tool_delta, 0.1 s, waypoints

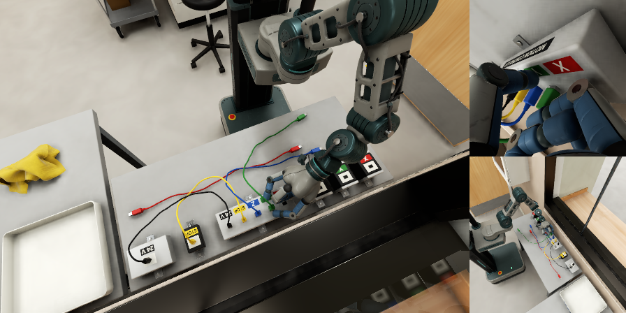R 88 656 113, -60 69 -40, 47 -9 -88, 33, tips 0 -28 157, -17 0 122, 0 24 158, 23 0 93. Base. Camera 717, -4 92 38, 100 4 0

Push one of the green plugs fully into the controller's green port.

R499510501507502501502t500498498i492500486m500501499r501500505 B500500500
